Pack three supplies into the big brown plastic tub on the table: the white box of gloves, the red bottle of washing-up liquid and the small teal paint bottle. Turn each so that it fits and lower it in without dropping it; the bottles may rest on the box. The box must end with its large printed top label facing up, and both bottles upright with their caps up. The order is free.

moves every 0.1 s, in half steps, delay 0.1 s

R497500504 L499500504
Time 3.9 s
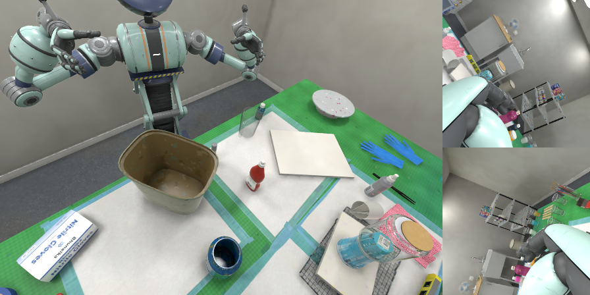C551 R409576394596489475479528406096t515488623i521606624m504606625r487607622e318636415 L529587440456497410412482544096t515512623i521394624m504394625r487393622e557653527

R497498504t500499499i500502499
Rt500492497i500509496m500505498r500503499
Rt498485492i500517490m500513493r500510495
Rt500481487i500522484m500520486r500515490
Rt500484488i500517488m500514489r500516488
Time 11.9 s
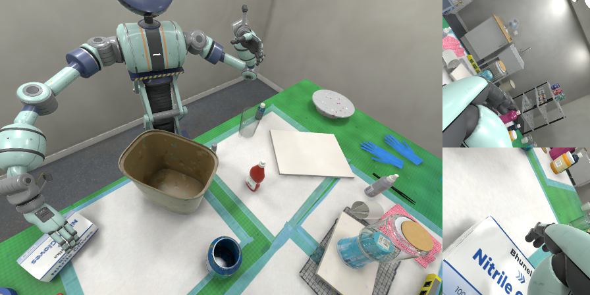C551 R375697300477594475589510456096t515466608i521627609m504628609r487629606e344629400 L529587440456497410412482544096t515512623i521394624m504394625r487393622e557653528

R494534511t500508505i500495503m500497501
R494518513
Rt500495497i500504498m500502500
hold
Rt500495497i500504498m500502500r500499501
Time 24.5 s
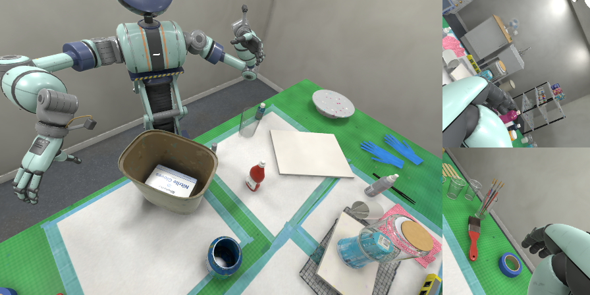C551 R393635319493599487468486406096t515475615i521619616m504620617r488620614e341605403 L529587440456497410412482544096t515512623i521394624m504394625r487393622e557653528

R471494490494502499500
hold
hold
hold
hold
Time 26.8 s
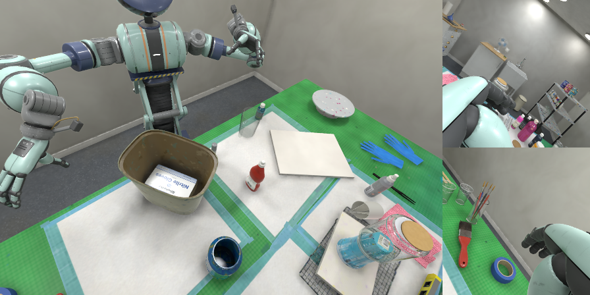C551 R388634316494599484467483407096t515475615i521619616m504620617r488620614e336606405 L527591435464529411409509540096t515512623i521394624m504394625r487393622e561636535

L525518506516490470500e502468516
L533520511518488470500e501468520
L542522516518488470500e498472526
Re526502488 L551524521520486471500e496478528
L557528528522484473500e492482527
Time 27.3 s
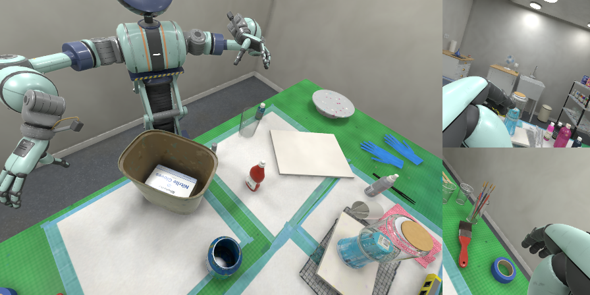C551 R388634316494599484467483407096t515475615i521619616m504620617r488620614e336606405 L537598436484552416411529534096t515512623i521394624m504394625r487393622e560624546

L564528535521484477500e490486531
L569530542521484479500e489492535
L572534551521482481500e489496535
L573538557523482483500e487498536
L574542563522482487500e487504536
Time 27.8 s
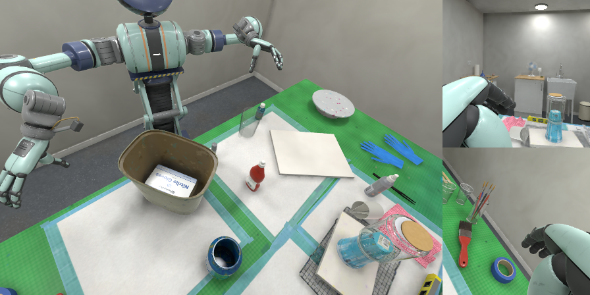C551 R388634317494599484467483407096t515475615i521619616m504620617r488620614e336606405 L555607446510569428414542528096t515512623i521394624m504394625r487393622e556619562

Re524508487 L571546567521482491500e488518531
Re524506487 L567548570521484493500e488528527
L570558577521484495500e485528532
Re526506486 L562566577520484499500e482530530
L550568574518486503500e483530522
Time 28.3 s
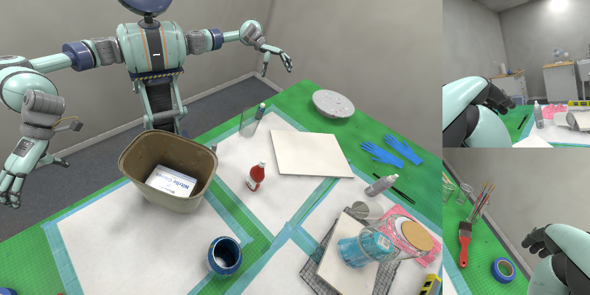C551 R388634316494599484467483407096t515475615i521619616m504620617r488620614e336607405 L575621465526580445414544524096t515512623i521394624m504394625r487393622e548624578

L541568568516488504500e486536516
Re521500491 L533572563515492506500e488536514
L526574558515494508500e486536510
L517574551513494510500e489534507
L510576544511496510500e492534499
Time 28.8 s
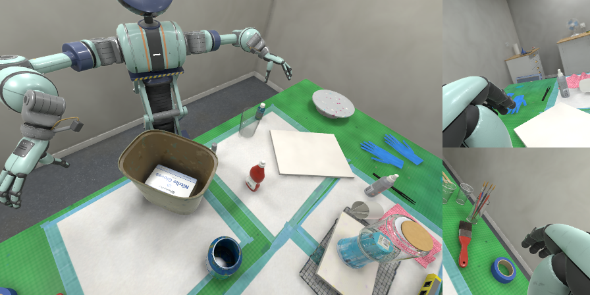C551 R388634317494599484467483407096t515475615i521619616m504620617r488620614e336606405 L586641483526588461410537522096t515512623i521394624m504394625r487393622e539636588

L503574535508500511500e492538499
L498568526507500511500e497536490
L493566521507502511500e497532490
L490564517507504511500e500530488
L488556510505504509500e502526486
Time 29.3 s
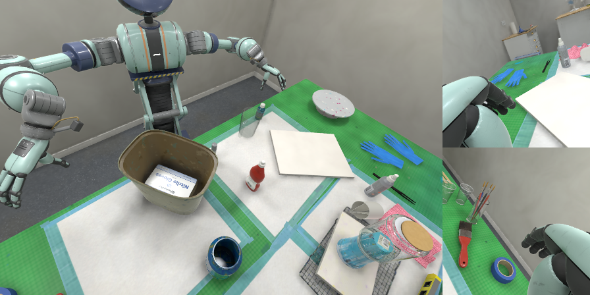C551 R388634317494599484467483407096t515475615i521619616m504620617r488620614e336606405 L586661491518593468406526524096t515512623i521394624m504394625r487393622e531650591

L485550506503504508500e504524484
L486542502501504508500e506518483
L486538502501504506500e508516483
L486530500501504506500e513512482
L488524500e515508482
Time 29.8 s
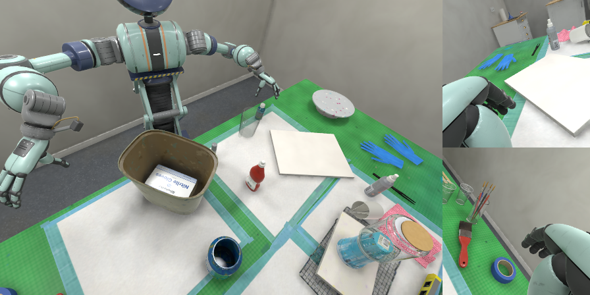C551 R388634317494599484467483407096t515475615i521619616m504620617r488620614e336606405 L583675492509595470406518528096t515512623i521394624m504394625r487393622e526659591

L492514501499502504500e517500482
L494508501e518498484
L498502502
L498500502500500500500
hold
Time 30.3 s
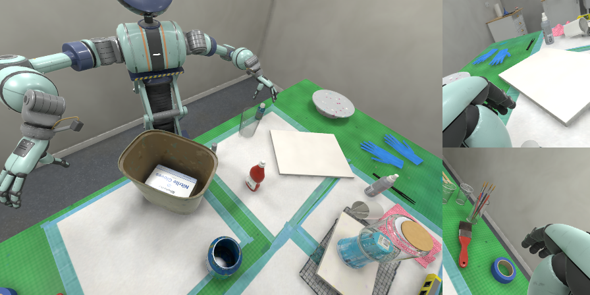C551 R388634317494599484467483407096t515475615i521619616m504620617r488620614e336606405 L581679492506595470406515529096t515512623i521394624m504394625r487393622e525662590

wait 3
L499498504
L499498506
hold
L497498504
hold
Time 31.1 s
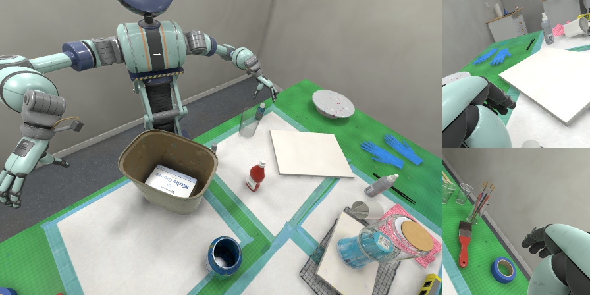C551 R388634317494599484467483407096t515475615i521619616m504620617r488620614e336606405 L581679492506595471406515529096t515512623i521394624m504394625r487393622e525662590

hold
L501514496t500498501i500502501m500503500r500503500
L501532490t500494501i500506501m500506500r500506500
L501544490t500491501i500509501m500509500r500509500e521500481
L501550496t500490500i500510500m500510500r500510500e515508482
L498552500t500495500i500505500m500505500r500505500e510508485
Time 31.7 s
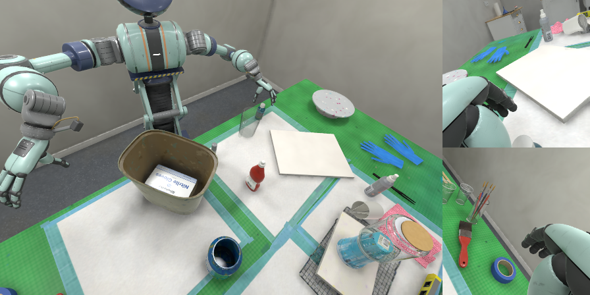C551 R388634317494599484467483407096t515475615i521619616m504620617r488620614e336606405 L581685490506595471406515529090t515506624i521401626m504400625r488400622e525662590

L498550502t500495500i500504500m500505500r500505500e510508485
L497544504t500496500m500501500r500504500e510508485
L497536504t500491501i500504500m500502500e512506484
L500520502t500499500i500501500m500502500e516502484
L500504502e521500483
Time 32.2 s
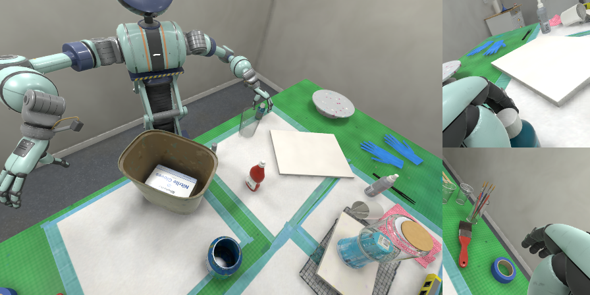C551 R388634317494599484467483407096t515475615i521619616m504620617r488620614e336606405 L581698489506595471406515529073t515496624i521409625m504407625r488408622e522666590

hold
Lt500499500i500501500m500502500r500502500
Lt500495500i500505500m500505500r500505500
Lt500491500i500508500m500508500r500508500
Lt500489500i500510500m500510500r500510500
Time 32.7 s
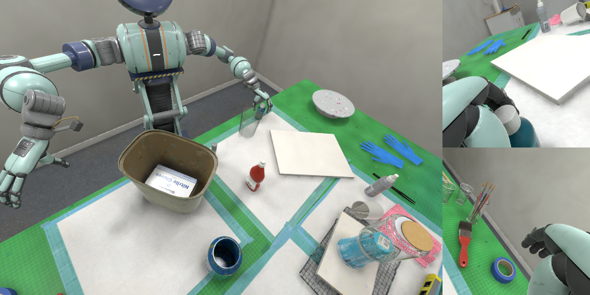C551 R388634317494599484467483407096t515475615i521619616m504620617r488620614e336606405 L581698489506595471406515529066t515494624i521412625m504412625r488412622e522666590

Lt500489500i500511500m500510500r500511500
Lt500490500i500511500m500511500r500511500
Lt500499500i500501500m500501500r500505500
Lt500495499i500502499m500499499
Lt500489498i500504499m500500499
Lt501488498i500506499m500502499
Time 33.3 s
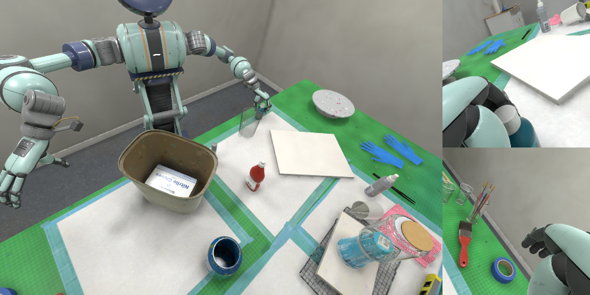C551 R388634317494599484467483407096t515475615i521619616m504620617r488620614e336606405 L581698489506595471406515529044t515482624i521423625m504422625r488426622e522666590

Lt501487498i500510499m500506500r500501500
Lr500503500
Lm500506499r500504500
Lt501487498
hold
L497496504
L497480504
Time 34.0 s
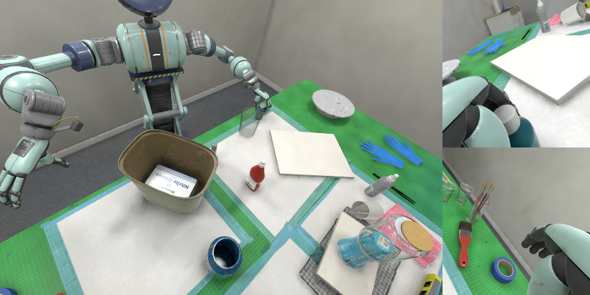C551 R388634317494599484467483407096t515475615i521619616m504620617r488620614e336606405 L581698489506595471406515529042t515481624i521425625m504424625r488430622e522666590

L500458502e533484480
L500438502e537480481
L498422502e541476480
L498406502e548470477
L498392502500502500500e554464473
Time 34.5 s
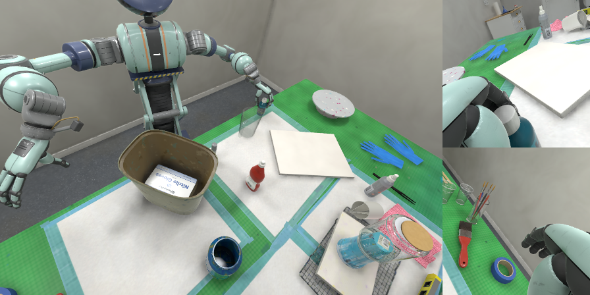C551 R388634317494599484467483407096t515475615i521619616m504620617r488620614e336606405 L581686489506595471406515529042t515481624i521425625m504424625r488430622e525663590

L498388502e559458468
L498386502e564452465
L496386497e566446461
L491388491500502502500e569440453
L481392479
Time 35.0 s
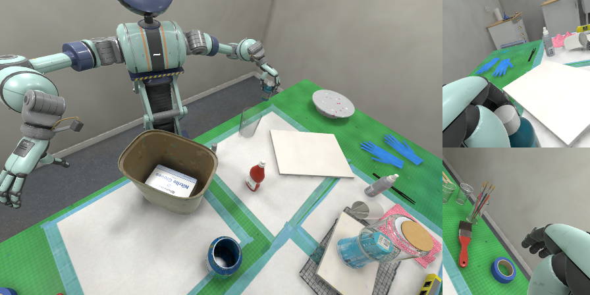C551 R388635317494599484467483407096t515475615i521619616m504620617r488620614e336606405 L581657489506595471406515530042t515481624i521425625m504424625r488430622e536655584

L471402466500502500500
L457416447
L445432434498502500500
L438452425
L435470420
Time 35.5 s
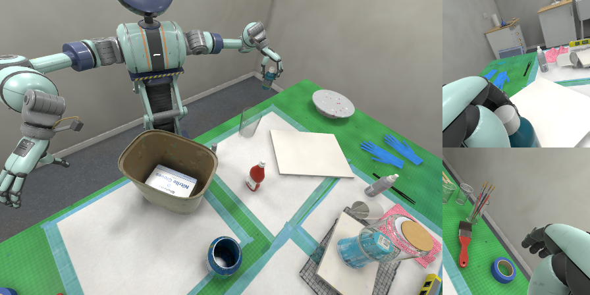C551 R388634317494599484467483407096t515475615i521619616m504620617r488620614e336606405 L572633477505595471406515532042t515481624i521425625m504424625r488430622e550635572

L431486415500502500500
L431492415e525394413
L429496415e516394403
L429494415498502500500e506398398
L429498415
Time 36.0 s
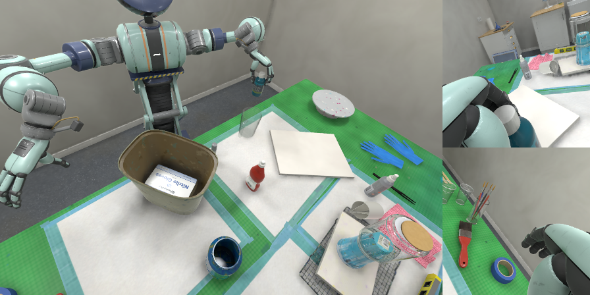C551 R389634317494599484467483407096t515475615i521619616m504620617r488620614e336606405 L554629454506596471407515532042t515481624i521425625m504424625r488430622e558609553

L431496415
L431496415498502502500
L429498415e471440377
L429498415500502500500e463446378
L429496415500502500500e457458379
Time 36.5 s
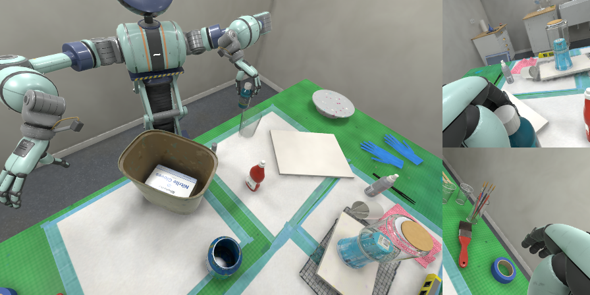C551 R389634317494599484467483407096t515475615i521619616m504620617r488620614e336606405 L536629430505595471407515533042t515481624i521425625m504424625r488430622e554588525

L429496415e452470382
L431496417
L431496417498502500500
L429496417
L431498417
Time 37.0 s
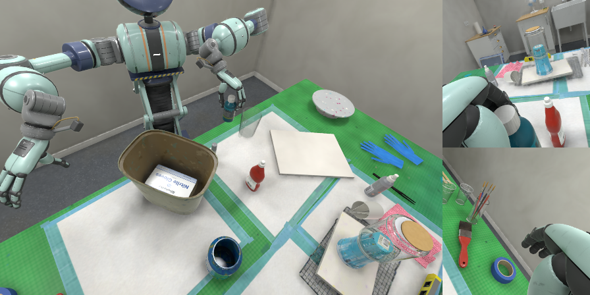C551 R388634316494599484467483407096t515475615i521619616m504620617r488620614e336606405 L517629405505596471407515534042t515481624i521425625m504424625r488430622e541579496

L431498417500502500500
L431496417
L431496417
L431498417498502502500
L433498418
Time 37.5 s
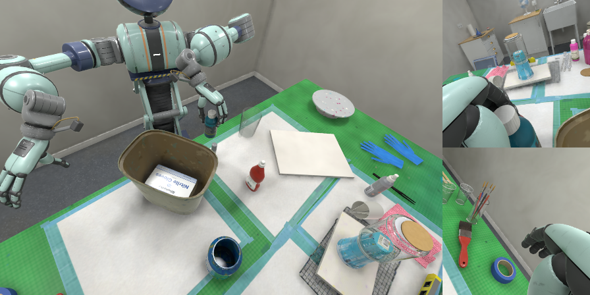C551 R388634317494599484467483407096t515475615i521619616m504620617r488620614e336606405 L499629381505596472408515535042t515481624i521425625m504424625r488430622e522579473

L433502420
L433506420
L436516422498502498500e399578427
L443530431e405600432
L465564459e443606449
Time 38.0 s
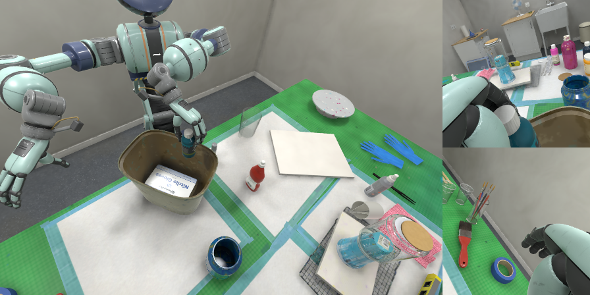C551 R388634317494599484467483407096t515475615i521619616m504620617r488620614e336606405 L480631357504596471408515536042t515481624i521425625m504424625r488430622e498589455

L490594486e485606466
L504608503e507600479
L505608507e502584484
L501602504e493574489
L497596504t502486498i499509499e487578490
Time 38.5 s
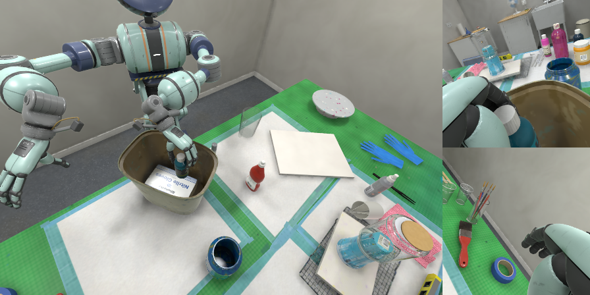C551 R389634317494599484467483407096t515475615i521619616m504620617r488620614e336606405 L476655351504595470408515537042t515481624i521425625m504424625r488430622e495612447

L497576506e487572492
L499550506
L501522506
hold
hold
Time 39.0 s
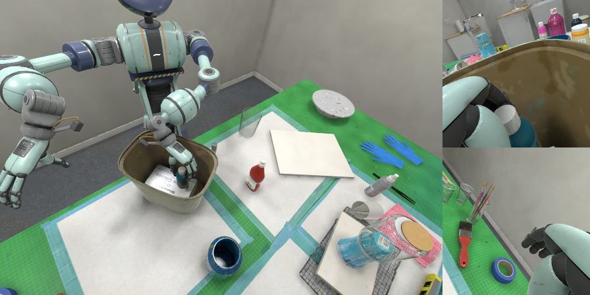C551 R389634316494599484467483407096t515475615i521619616m504620617r488620614e336606405 L476673351504595470408515537042t516481624i521425626m504425625r488430622e495624446

hold
L499512506
L499526506
L499528506
L499522506
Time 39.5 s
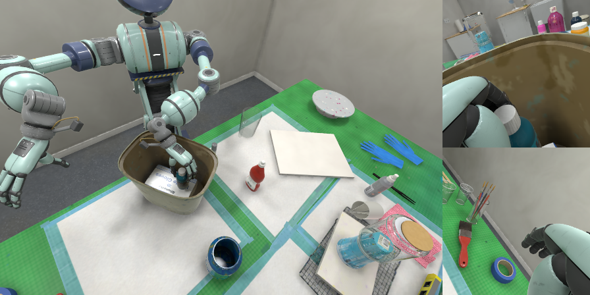C551 R388634317494599484467483407096t515475615i521619616m504620617r488620614e336606405 L476677351504595470408515537042t516481624i521425626m504425625r488430622e495626446

L499520506
L499518506t500490498i499507499m501504499
L499510506t500497500i500502500m500501500
Lt500501500i500499500m500499500
Lr500499500
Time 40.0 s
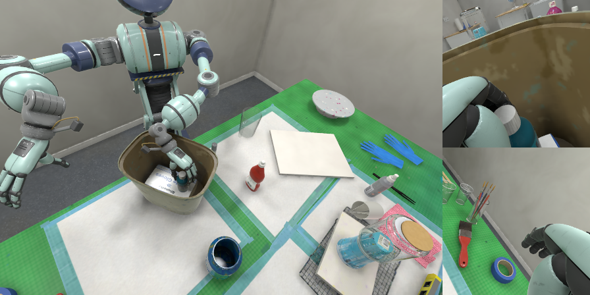C551 R388634317494599484467483407096t515475615i521619616m504620617r488620614e336606405 L476682351504595470408515537042t516482625i520424626m504424625r488430622e495629446

Li500499500m500499500r500498500
Lt500501500i500499500m500499500r500498500
Lt500503500i500497500m500497500r500496500
Lt500507500i500494500m500494500r500492500
Lt499509500i500492500m500491500r500486500
Lt499509500i500492500m500490500r500486500
Lm500494500
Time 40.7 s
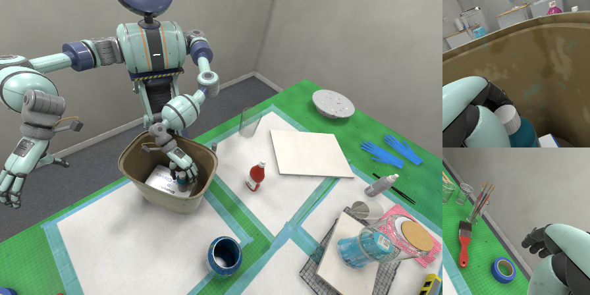C551 R388634317494599484467483407096t515475615i521619616m504620617r488620614e336606405 L476682351504595470408515537061t516491625i521415626m504415625r488417622e495628446

Lm500498500
hold
hold
L499478504
L499454504
L497428506
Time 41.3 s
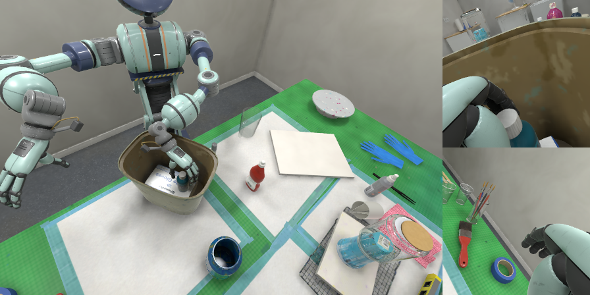C551 R388634316494599484467483407096t515475615i521619616m504620617r488620614e336606405 L476679351504595470408516537069t515495625i521412626m504411625r488411622e495628446

L497410506
L503396507
L511396510
L536412519498490502500
L564432531495480503500t500501500i500498500m500499500r500499500
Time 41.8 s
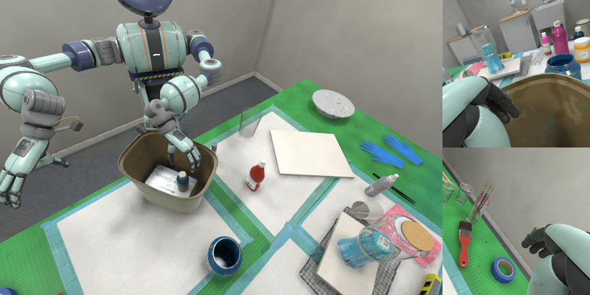C551 R388634317494599484467483407096t515475615i521619616m504620617r488620614e336606405 L478654352504595470408516536069t515495625i521412626m504411625r488411622e497614447

L583454538495474505500e542492514
L593470540493472505500r500499500e546502515
L597482542493474503500e550508517
L597488542496476501500e550510521
L597494542495476503500e548514521
